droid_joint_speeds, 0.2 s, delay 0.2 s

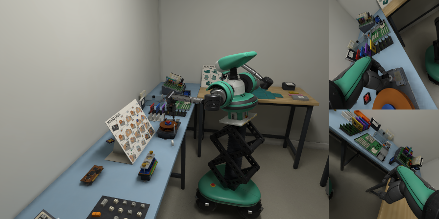R joints 127 113 -87 125 108 -85 -14, 334 -399 227, 0 0 -100, 87 50 0, 15, tips 15 26 124, 16 68 125, 6 44 75, -10 40 66, -21 39 60. L joints 80 121 -76 123 127 -61 -56, 315 406 113, 0 -1 -100, -65 76 0, 2, tips 15 -36 125, 15 -62 126, 7 -44 65, -10 -42 58, -22 -41 52. Torso joints 234. Base. Camera -698 1517 762, 66 -66 -37, -71 -70 -2

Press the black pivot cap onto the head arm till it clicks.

[0.00, 0.00, 0.00, 0.00, 0.00, 0.00, 0.00, 0.85, 0.000, 0.000, 0.000, 0.000, 0.000, 0.000, 0.000, 0.000, 0.000, 0.000, 0.000, 0.000, 0.000, 0.000, 0.000, 0.00, 0.02, -0.04, 0.02, 0.00, 0.03, -0.03, 1.00, 0.000, 0.000, 0.000, 0.000, 0.000, 0.000, 0.000, 0.000, 0.000, 0.000, 0.000, 0.000, 0.000, 0.000, 0.000, 0.000, 0.000, 0.000, 0.00]
